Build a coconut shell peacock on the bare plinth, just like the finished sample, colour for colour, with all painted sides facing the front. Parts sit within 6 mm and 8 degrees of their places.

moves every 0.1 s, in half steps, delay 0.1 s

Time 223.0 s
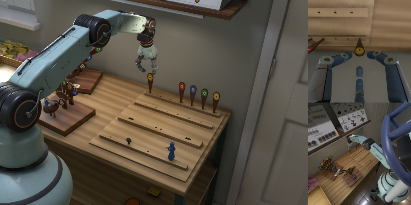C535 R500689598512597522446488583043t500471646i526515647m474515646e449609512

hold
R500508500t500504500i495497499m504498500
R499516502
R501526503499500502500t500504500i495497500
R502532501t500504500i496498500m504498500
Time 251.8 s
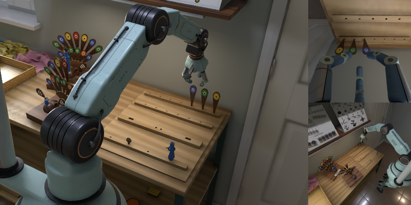C535 R554679559516593532445481581043t500470647i525515647m475515647e498589473

R589522499
R563532499
R537534502
R516528501
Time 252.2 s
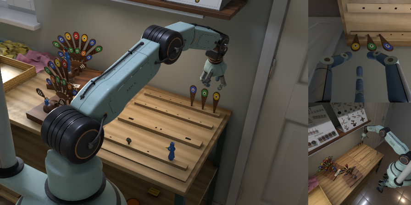C535 R573684559516593532445481581043t500470647i525515647m475515647e508604475

R504518501
R500510500
hold
hold
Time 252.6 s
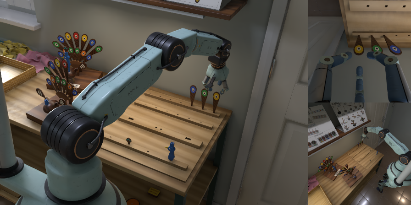C535 R575688559516593532445481581043t500470647i525515647m475515647e509609475

hold
R501508498t500505500i496498500m505497500
R501516498
R501526498t500505500i496498500m505497500
R500532500501502498500t500505500i496497500m505497500
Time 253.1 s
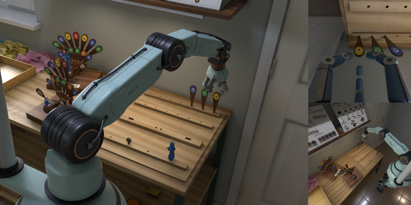C535 R575691559517593532445482581035t500475647i522513647m478512647e510610475

R502536501t500505500i496497500m505497500
R500536500t500505500i496497500m505497500
R500536500t500505500i495498500m505497500
R500536500t500505500i495498500m505497500
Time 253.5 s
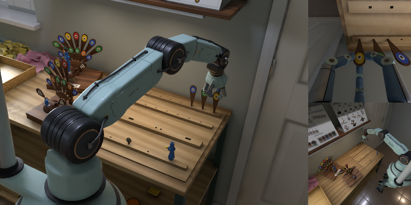C535 R575698559518593533445482582025t500480647i519510647m483510647e510613476

R500530500t500505500i495498500m506497499
R500524500t500505500i495497500m506497499
R500518500t500505500i495497500m505497500
R500512500t500505500i495497500m502499500
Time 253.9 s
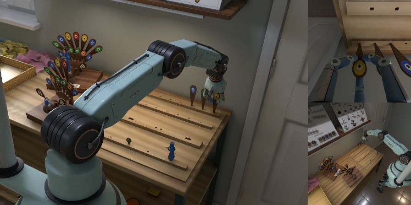C535 R575705559517593532445482582011t500487647i513508647m489506647e511617477

Rt500505500i495497500m500500499
Rt500505500i495497500m500500499
Rt500506500
Rt500504498i494497497m507496497
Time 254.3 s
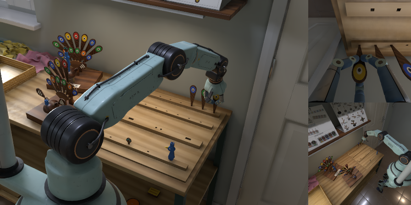C535 R575706559517593533445482582005t500492647i508504648m488507648e511618477

Rt500509494i487493491m516491491
Rt500515489i479488484m523486484
Rt500516489i478488483m525486483
Rt500516490m525486483
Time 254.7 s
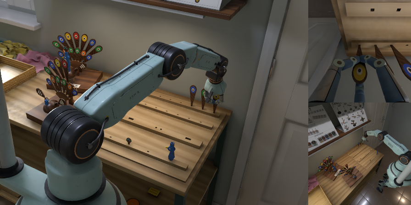C535 R575706559517593532445482582001t500494646i507502646m489506647e511618477

R500496500
R500490500m524486483
R501482503
R501476503
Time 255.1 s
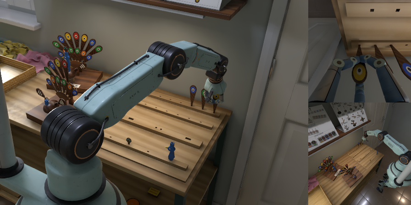C535 R575704558517593532445482582001t500494645i507502646m490506647e511616477

R500466500
R500460500
R500466500
R500478500
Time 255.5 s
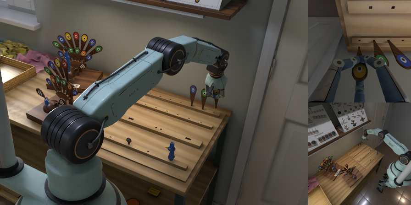C535 R575698559518593533445482582000t500494645i506502646m491506646e510612476

R500488500
hold
hold
hold
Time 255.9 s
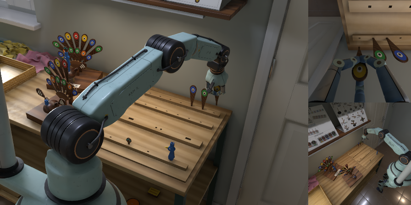C535 R575694559518593533445482582000t500494645i506502646m491506646e510611476

R497484497t500519487i475487479m527484479
R488466492t500520487i474486478m528483478
R468452481
R447448470
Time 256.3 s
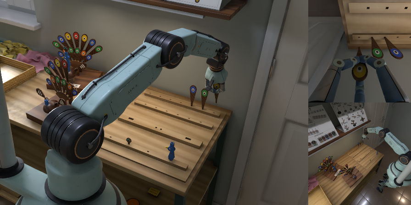C535 R573690557518593533445482582000t500494645i506502646m491506646e509607475

R426448470
R411454477497500503500
R404462486496500505500
R400466491498502508500
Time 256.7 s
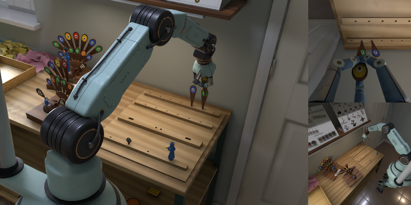C535 R557679552517593532445482582000t500494645i506502645m491506646e500586470

R398470497498502508500
R398474498497502510500
R399476501496502511500
R398478503496502511500
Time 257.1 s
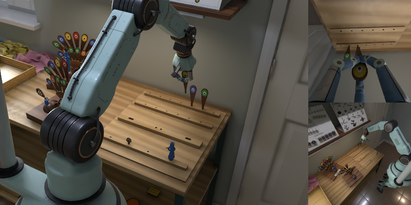C535 R534673551512594531448479583000t500494645i506502645m491506646e488574467

R396478504496502511500
R398478505496502511500
R399480505496502513500
R398482505496504513500
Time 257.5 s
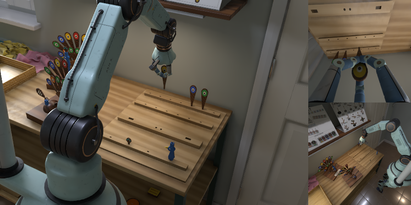C535 R509668552504596528451477584000t500494645i506502645m491506646e476566464

R398482505498504512500
R398482505498502512500
R399484507496502511500
R399484507496502511500
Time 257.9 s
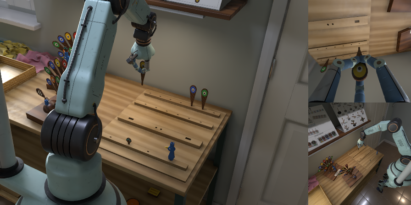C535 R486664553497596527456475586000t500494645i506502645m491506646e468562463

R399486507498502512500
R397486507498502512500
R396488509496502511500
R396488510496502511500
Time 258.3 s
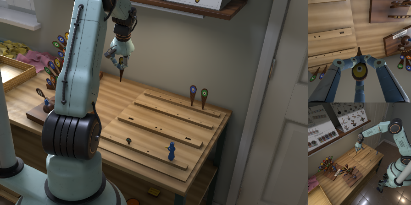C535 R463661554490596525459473587000t500494645i506502645m491506646e461561463

R396492510498502512500
R396494509499502510500
R398498509499502508500
R398504511498500508500
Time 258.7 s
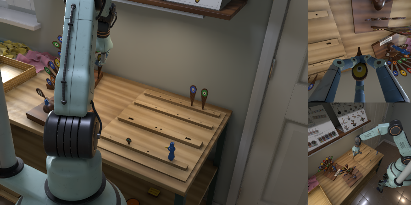C535 R443660556484596524463472588000t500494645i506502645m491506646e455561464

R399514514498500506500
R405522515
R420530514
R444534511
